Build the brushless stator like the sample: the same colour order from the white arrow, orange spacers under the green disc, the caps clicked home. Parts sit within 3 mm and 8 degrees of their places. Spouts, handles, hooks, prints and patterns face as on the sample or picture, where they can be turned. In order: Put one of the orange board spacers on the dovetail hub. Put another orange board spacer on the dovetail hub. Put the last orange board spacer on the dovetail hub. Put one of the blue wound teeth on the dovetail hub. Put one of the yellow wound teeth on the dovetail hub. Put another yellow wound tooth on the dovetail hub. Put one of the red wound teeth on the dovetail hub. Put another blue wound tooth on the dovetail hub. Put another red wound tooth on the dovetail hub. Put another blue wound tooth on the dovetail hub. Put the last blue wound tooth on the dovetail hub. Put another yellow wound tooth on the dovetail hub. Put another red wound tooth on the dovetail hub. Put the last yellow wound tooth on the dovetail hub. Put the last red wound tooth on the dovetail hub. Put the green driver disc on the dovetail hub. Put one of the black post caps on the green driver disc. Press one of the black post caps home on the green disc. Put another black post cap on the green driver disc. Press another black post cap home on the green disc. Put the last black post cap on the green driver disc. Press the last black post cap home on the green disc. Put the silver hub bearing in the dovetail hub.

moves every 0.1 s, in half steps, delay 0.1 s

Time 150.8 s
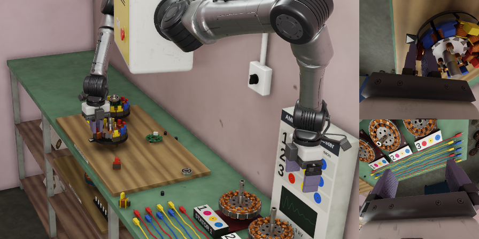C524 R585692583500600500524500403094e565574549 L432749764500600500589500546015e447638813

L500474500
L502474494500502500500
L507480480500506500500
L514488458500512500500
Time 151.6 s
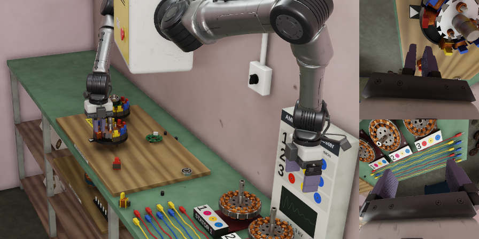C524 R585692583500600500524500403094e565574549 L437743748500600500595500531015e446646809

L536500399500530500500e506576454
L536500399500530500500
L538502399500530500500
L536504397500530500500
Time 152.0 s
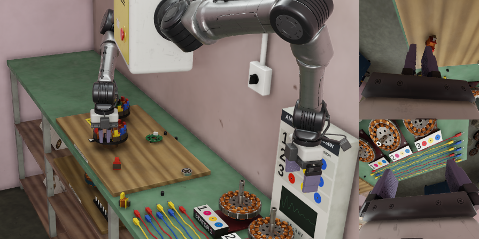C524 R585692583500600500524500403094e565574549 L445743726500600500600500508022e447662798

L536508397500530500500
L536518397500530500500e525578419
L536528399500530500500e533576415
L538534399500530500500
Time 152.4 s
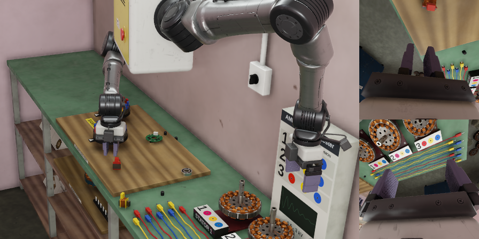C524 R585692583500600500524500403094e565574549 L453746704500600500599500486023e452679780

L536534399500530500500
L536534401500530500500
L534534407498528500500
L529530423498522500500
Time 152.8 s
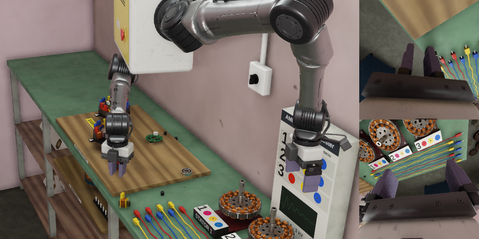C524 R585692583500600500524500403094e565574549 L460753683500600500593500464023e460691760

L518520449500514500500
L509512474500508500500
hold
hold
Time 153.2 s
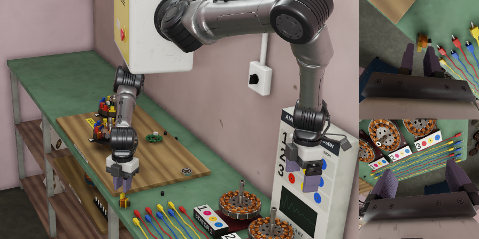C524 R585692583500600500524500403094e565574549 L464757673500600500589500455023e463693753

L500500500
hold
L500506500
L498520500
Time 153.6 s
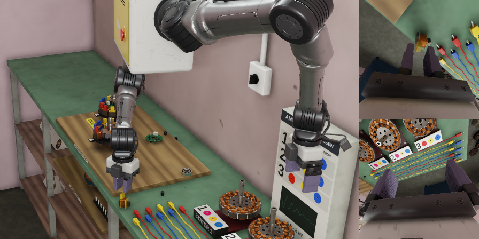C524 R585692583500600500524500403094e565574549 L464757673500600500589500455023e463693753

L498530500
L500530500
L500522500
L500512500
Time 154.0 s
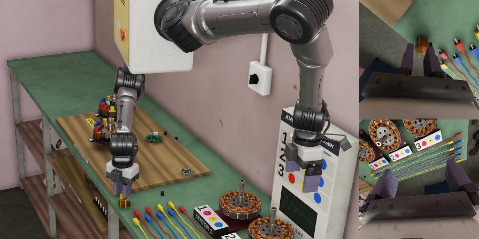C524 R585692583500600500524500403094e565574549 L464763673500600500589500455023e463694751

hold
hold
L500500500500502500478
hold
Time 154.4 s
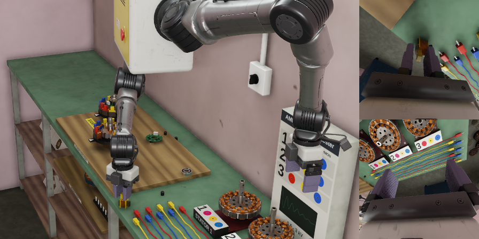C524 R585692583500600500524500403094e565574549 L464764673500600500589500455023e463694751

hold
hold
hold
hold
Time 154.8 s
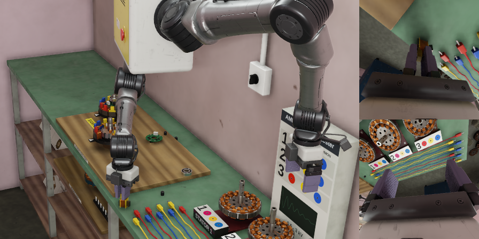C524 R585692583500600500524500403094e565574549 L464764673500600500589500454008e463694751

hold
hold
L500492500e508500502
L500478500
L502460500
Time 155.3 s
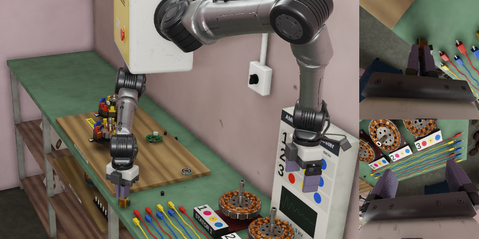C524 R585692583500600500524500403094e565574549 L464762673500600500589500454008e464694752

L500438500
L500426504500496500500
L498422512500492500500
L493422522500486500500
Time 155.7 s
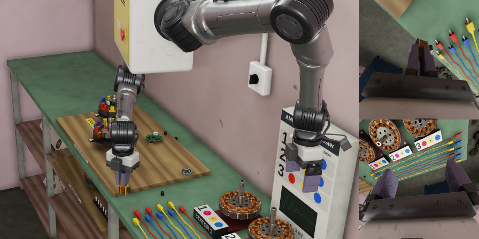C524 R585692583500600500524500403094e565574549 L464747674500600499590500457008e462692755

L491422536502476500500
L488432548502468500500
L486452553500464500500
L486472555500462500500
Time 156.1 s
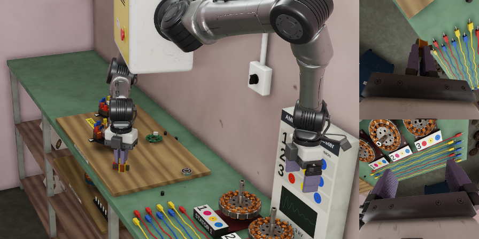C524 R585692583500600500524500403094e565574549 L461733683499600500597500477008e454687765

L486488553500464498500
L486498553500464498500e476468551
L486502555500462500500
L488502556500462500500
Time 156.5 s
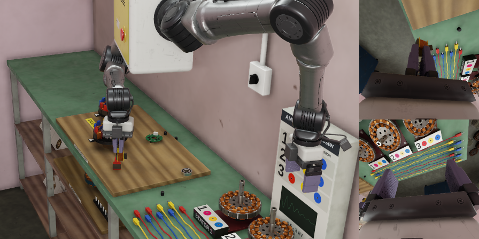C524 R585692583500600500524500403094e564574549 L459732695500600500600500505008e448680776

L486500553500464500500
L486500553500464500500
L486500553500464500500
L486500555502464500500
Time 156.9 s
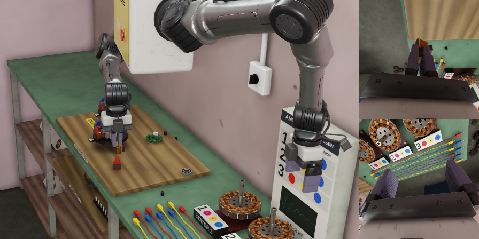C524 R585692583500600500524500403094e564574549 L456732707500600500595500532008e443671786

L486500555502462500500
L486500553500462500500
L486498553500464500500
L486498553500464500500
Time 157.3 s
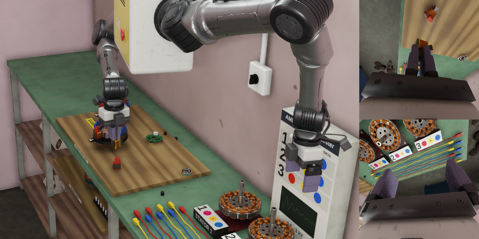C524 R585692583500600500524500403094e565574549 L453732718500600500582500557008e440661795

L486500553500464500500
L486500555500464500500
L486500555500464500500
L486500553500464500500
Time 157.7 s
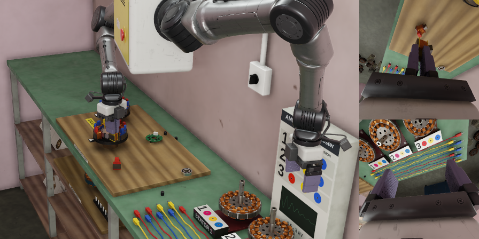C524 R585692583500600500524500403094e565574549 L450732730500600500564500577008e439650803

L486500553500462500500e511456532
L486500555500462500500
L488500556500464500500
L486500553500464500500
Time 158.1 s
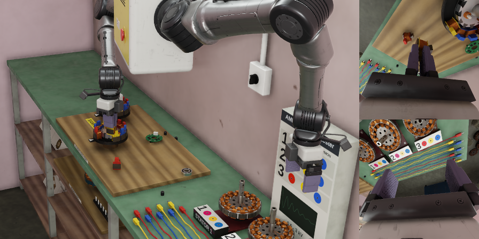C524 R585692583500600500524500403094e564574549 L447732742500600500540500592008e442640810

L486500553500462500500
L488500554502464500500
L488498552502466500500
L488508540500472500500
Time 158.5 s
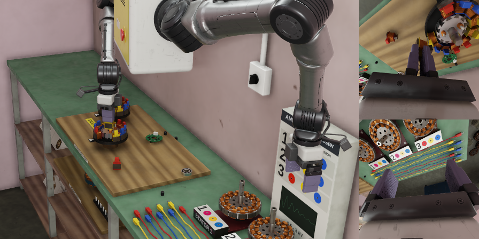C524 R585692583500600500524500403094e564574549 L444732753500600500514500599008e444631814

L493524528500482500500
L497536514500490500500
L500538504
L500530500
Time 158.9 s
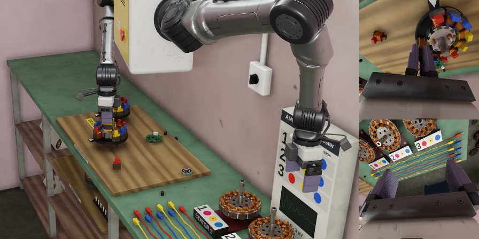C524 R585692583500600500524500403094e565574549 L443738757500600500505500600008e443633814

hold
hold
hold
L498500500
L500502500498500500500
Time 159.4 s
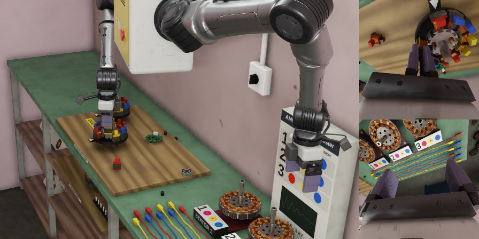C524 R585692583500600500524500403094e564574549 L443740757500600500505500600008e443634813

L500506500
L500510502
L500510500
L500510500
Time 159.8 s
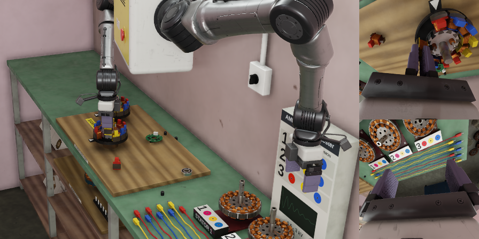C524 R585692583500600500524500403094e564574549 L443742757500600499505501600008e443635813

L500510500
L500512500
L500512500
L500510500
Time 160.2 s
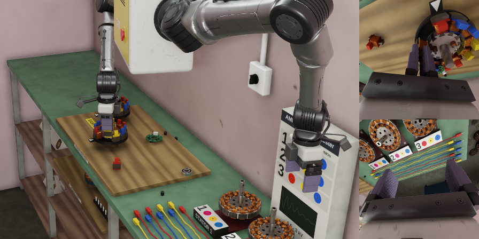C524 R585692583500600500524500403094e564574549 L443744757500600499505501600008e442637812

L500510500
L500510500
L500512500
L500512500
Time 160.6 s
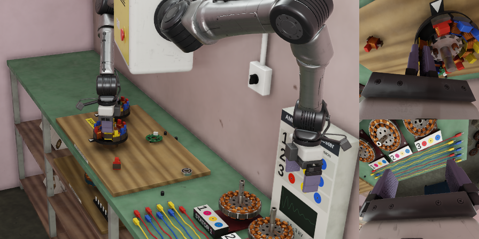C524 R585692583500600500524500403094e565574549 L443746757500600499505501600008e442638811

L500514500
L500514500
L500516500
L500516500
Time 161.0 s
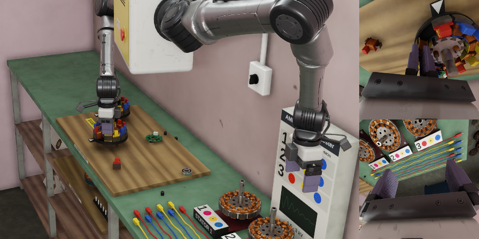C524 R585692583500600500524500403094e565574549 L443748757500600500505500600008e441640810

L500514500
hold
L500508500
L500502500
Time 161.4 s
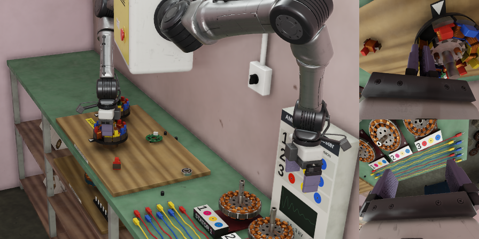C524 R585692583500600500524500403094e565574549 L443749757500600499505501600008e441640810

L500500500
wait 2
L500500500500500500510
L500500500500500500507
hold
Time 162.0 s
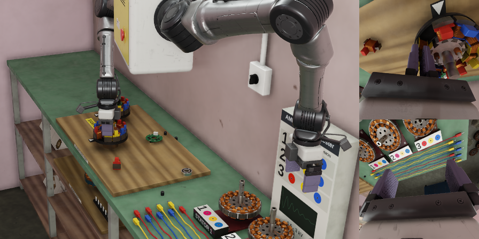C524 R585692583500600500524500403094e564574549 L443749757500600499505501600008e441640810

hold
hold
hold
L500496500
L500492500
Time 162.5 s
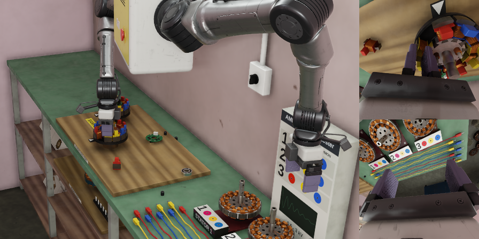C524 R585692583500600500524500403094e565574549 L443749757500600499505501600015e441640810

L498484500
L498474500
L502472494
L509480484
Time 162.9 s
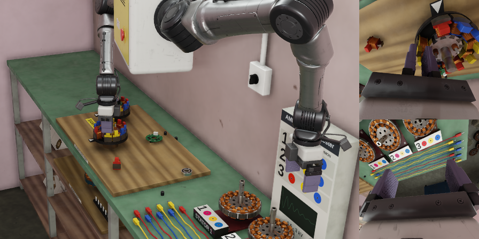C524 R585692583500600500524500403094e564574549 L443744757500600499505501600015e442637811

L513488462500498500508
L520496441
L527504423500498500500e489554466
L531514415e490568454
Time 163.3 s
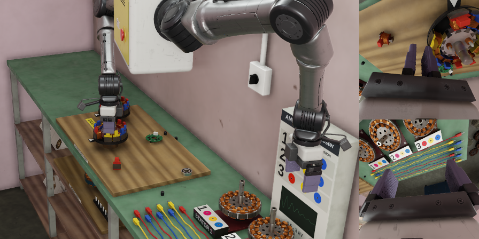C524 R585692583500600500524500403094e565574549 L447743745500600500504501600022e440644807

L531526413500498500500e488576443
L529540417500498500500e488578438
L525540431500498500500e494566442
L518530455e498544458
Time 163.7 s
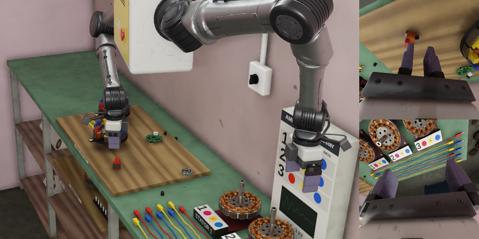C524 R585692583500600500524500403094e565574549 L453750728500600500502500600023e438659795

L509518476e499524476
Le500510492
hold
hold
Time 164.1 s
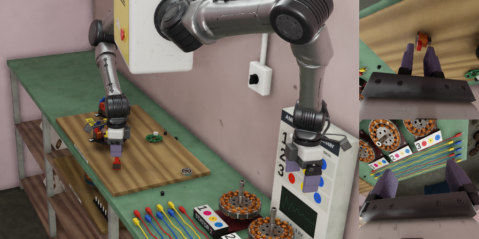C524 R585692583500600500524500403094e565574549 L454752725500600500502500600023e438662792

hold
L500514500
L500528500
L500534500500498500500
L498530500
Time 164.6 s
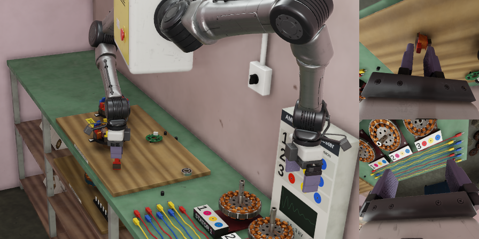C524 R585692583500600500524500403094e565574549 L455756725500600500502500600023e438664790

L498518500
hold
hold
L500500500500500500478
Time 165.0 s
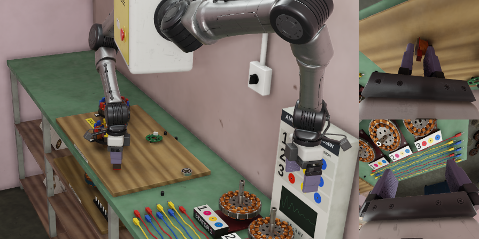C524 R585692583500600500524500403094e565574549 L454759725500600500501500600023e438665789

hold
L500500500
hold
hold
hold
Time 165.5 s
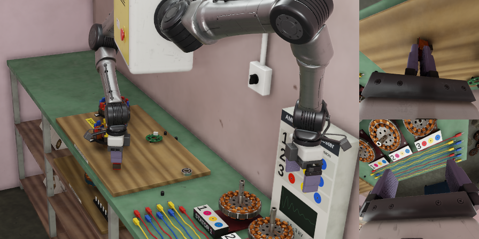C524 R585692583500600500524500403094e565574549 L454760725500600500501500600008e438665789

L500498500
L500488500
L500474502
L496456510500504500500
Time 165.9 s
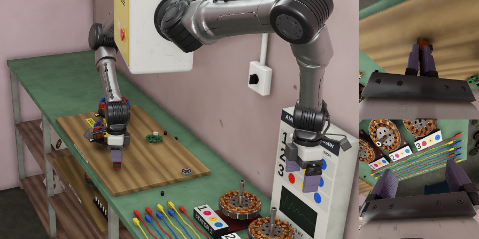C524 R585692583500600500524500403094e565574549 L454757725500600500501500600008e438664790

L489440522502510500500
L478432539502520500500
L470432557500526500500e514432565
L463432569500530500500
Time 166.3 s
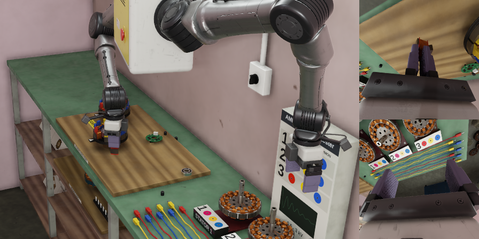C524 R585692583500600500524500403094e565574549 L450743733500600500514500599008e438653800

L463436573500534498500
L461450573500534500500
L463468573500534500500
L463484571500532500500
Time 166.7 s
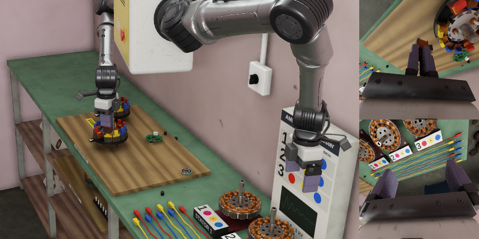C524 R585692583500600500524500403094e565574549 L442732749500600500538500592008e443635813

L466498563500530500500
L476516545500522500500
L485530527500514500500
L494538512
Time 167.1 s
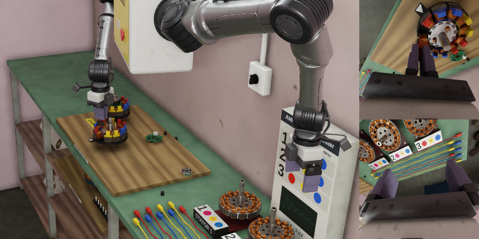C524 R585692583500600500524500403094e565574549 L437735759500600500554500584008e445630815

L498536504
L500522500
hold
hold
